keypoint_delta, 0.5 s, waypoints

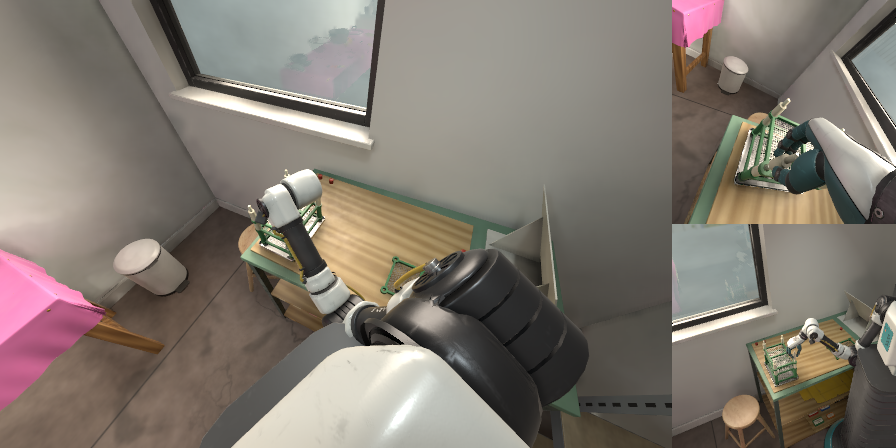R -160 532 426, 0 100 0, -72 0 69, 11, tips 15 33 124, 24 59 125, 7 60 125, -10 43 56, -22 42 51. Base. Head -40 52. Camera 754, 0 78 62, 100 0 0

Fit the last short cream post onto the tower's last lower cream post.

R498500500492500507508500491t502517495i498493497m499491496r500500500l501500500 B501500501
